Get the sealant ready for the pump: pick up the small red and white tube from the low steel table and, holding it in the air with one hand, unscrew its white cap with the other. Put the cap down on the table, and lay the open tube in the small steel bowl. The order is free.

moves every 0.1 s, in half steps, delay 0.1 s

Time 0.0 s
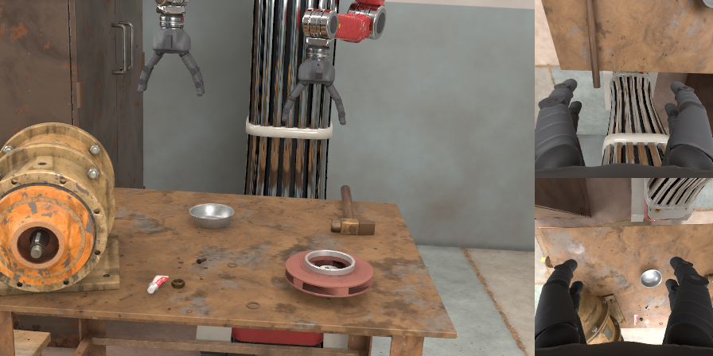C516 R442561666500600500600500497126t518426647i518574647m482574647r482426647e394486731 L533577674500600500400500503126t518574647i518426647m482426647r482574647e571517747

R500498500 L500498500
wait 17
R503494497500502500500 L501496497498502501500
R512482474495514498500t500504500i500496500m500496500r500504500 L506488481494514506500t500496500i500504500m500504500r500496500
R525470451490528497500t500507500i500493500m500493500r500507500 L509482461489526510500t500493500i500507500m500507500r500492500
R529466439488534496500t500510500i500490500m500490500r500510500 L512478451487530511500t500490500i500510500m500510500r500490500
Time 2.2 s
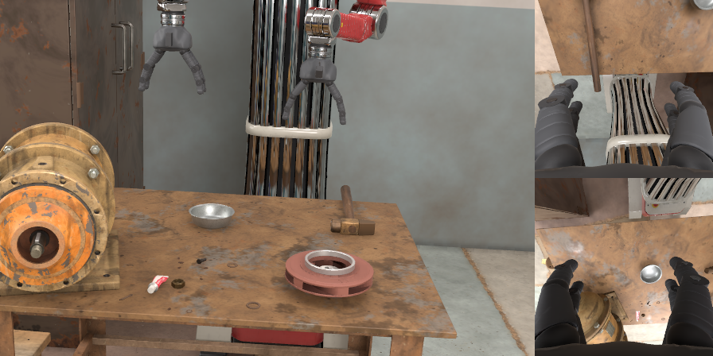C516 R444559663501600498600499490126t518428647i518571647m482571647r482429647e395487730 L533575671497600497401497510126t518572647i518428647m482428647r482572647e572518746

R530464436487536494500t500510500i500490500m500490500r500510500 L514478449487532511500t500489500i500510500m500510500r500490500
R527466439489534493500t500509500i500490500m500490500r500510500 L511478454485532512500t500491500i500511500m500511500r500490500
R530464441489534493500t500507500i500489500m500489500r500511500 L510478452483530512500t500493500i500511500m500511500r500489500
R530464441488534491500t500505500i500489500m500489500r500511500 L512478451482530510500t500495500i500511500m500511500r500489500
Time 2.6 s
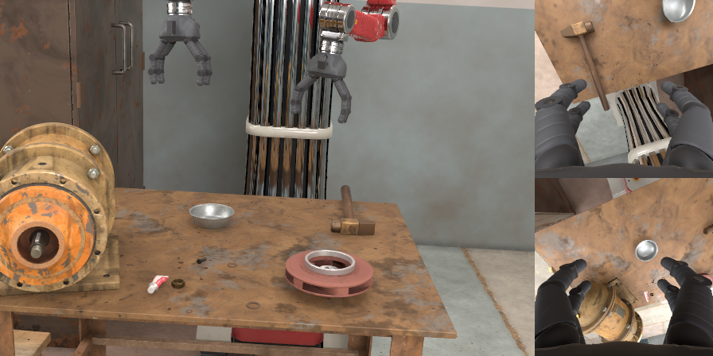C516 R451551647504599487592492461099t518442647i518557647m482557647r482443647e403492722 L536570658485598487407491537099t518558647i518443647m482443647r482557647e581518739

R529464439488534491500t500505500i500489500m500489500r500511500 L512478451482530509500t500495500i500511500m500511500r500489500
R529464439490534491500t500506499i500489498m500489498r500511498 L511478454482530509500t500494500i500511498m500511498r500489498
R531464438490534489500t500507500i500489494m500489494r500511494 L512478451481532507500t500493499i500511493m500511493r500489493e542492470
R531464438490534489500t500508500i500489490m500489490r500511490 L512478451479530507500t500492500i500511489m500511489r500489489e542490470
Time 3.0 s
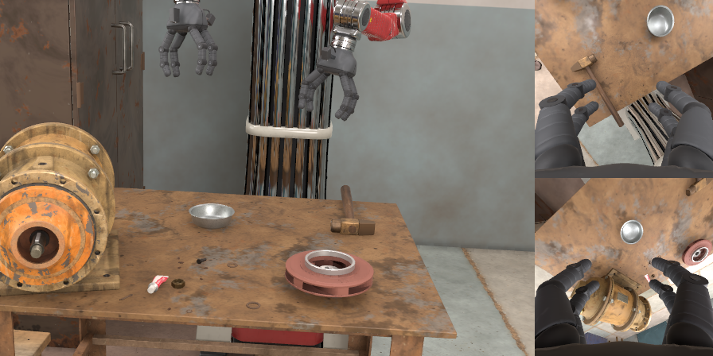C516 R458543633507597478578481440078t518449646i518543645m482543645r482457645e411495715 L538566647475595478419493559078t518551647i518457645m482457645r482543645e590516733

R529466439490534489500t500509497i500490486m500490486r500510486 L510478452479528507500t500491497i500511486m500511486r500489486
R529464439489534487500t500509494i500490489m500490489r500510489 L511480454479528505500t500491494i500510490m500510490r500490490
R529464439489534487500t500509490i500490493m500490493r500510493 L512478451476530504500t500491491i500510494m500510494r500490494
R530464441491532486500t500509489i500495498m500495498r500505498 L513478453476528504500t500491488i500509498m500509498r500491498
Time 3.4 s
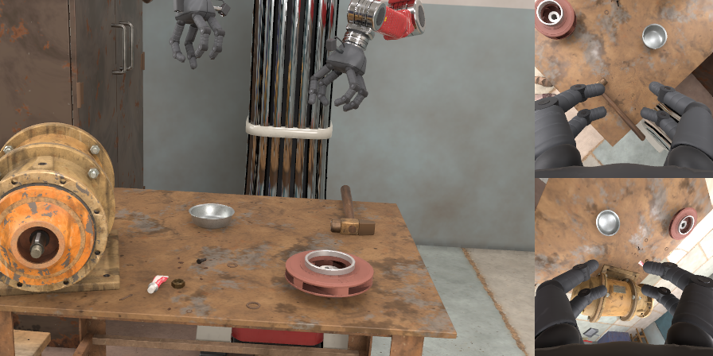C516 R463537620509595471560471426056t518459643i518531632m482531632r482469632e418496709 L540562637467590471432499574055t518541642i518469632m482469632r482531632e595515728

R530464441491532486500t500509489i500497499m500497499r500503499 L512478451476528504500t500491489i500503499m500503499r500497499
R529464439490532484500t500509494i500496500m500496500r500504500 L510480452476528504500t500491493i500504500m500504500r500496500
R531464438490532482500t500508497 L512478451473526503500t500492497
R529464439491532482500t500505500i500499500m500499500r500501500 L511478454473524503500t500493500
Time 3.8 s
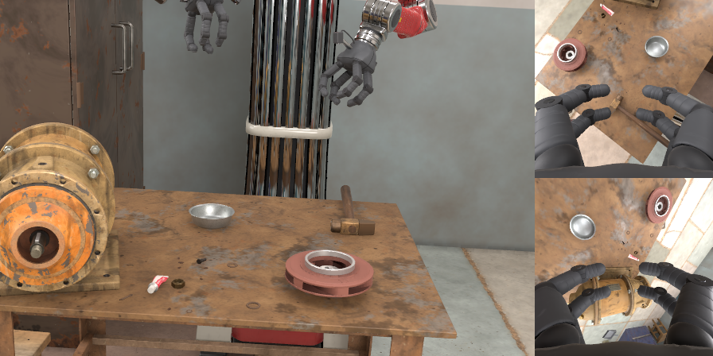C516 R470530606511592462537461416039t518471631i518526631m482526631r482474631e427496701 L542558626457583463450512586038t518529631i518475631m482475631r482525630e602512722

R529464439491532482500t500499501i500492497m500492497r500508497 L513478453473524501500t500504503i500503499m500503499r500497499
R531464438491530482500t500502500i500499500m500499500r500501500 L512478451472524499500t500497500i500501500m500501500r500499500
R530466441491530482500 L511480454472524499500
R530462441491530480500 L510478452470524500500i500499500m500499500
